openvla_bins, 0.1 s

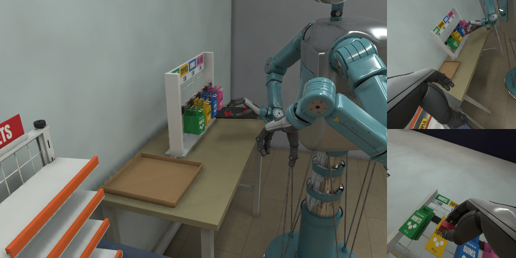R 167 -77 1497, -93 35 9, -36 -89 -29, 12, tips 15 34 124, 24 60 125, 6 61 125. L 229 74 879, 3 91 40, 63 29 -72, 70, tips 15 -4 125, 24 -89 126, 7 -90 126. Base. Camera 703, -4 -91 -40

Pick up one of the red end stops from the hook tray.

119 129 112 130 125 142 0 128 128 128 128 128 128 128 128 128 128 128 128 128 128 128 186 128 128 128 128 128 128 128 128 128 128 128 128
